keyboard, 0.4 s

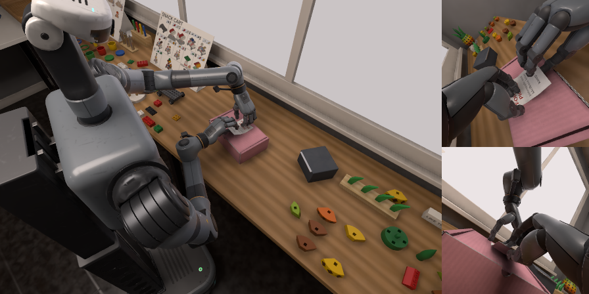R 36 795 733, 68 57 47, 47 -82 32, 20, tips 17 28 124, 25 64 125, 6 64 124, -14 65 121. L 87 818 796, -7 99 10, -63 -12 77, 29, tips 17 -23 124, 25 -68 124, 6 -69 124, -15 -70 121. Base. Camera 1710, 0 79 62, 100 0 0

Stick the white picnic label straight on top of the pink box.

R> d2 w1 thumb -1 0 0 L> a10 f1 s7 z5 index 1 -1 1 middle 0 -2 1
